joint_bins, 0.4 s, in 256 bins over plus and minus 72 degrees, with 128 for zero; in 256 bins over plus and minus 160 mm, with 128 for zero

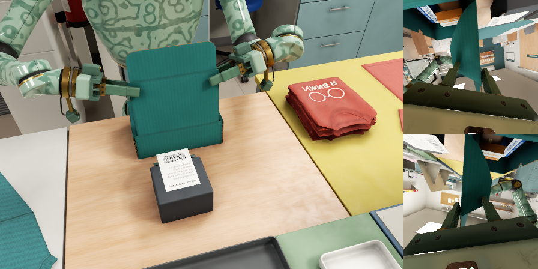R joints 50 41 -38 98 134 -66 -66, 528 -92 200, 11 96 -24, -92 1 -40, 50. L joints 38 10 0 97 121 -112 -42, 529 94 197, 11 -97 -24, 92 1 40, 50. Torso joints 282. Base. Camera 1191 -97 656, -71 18 -68, 25 97 -2

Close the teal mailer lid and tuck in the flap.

122 130 130 136 120 134 124 115 122 142 117 135 128 152 111 116 128 128 128 128
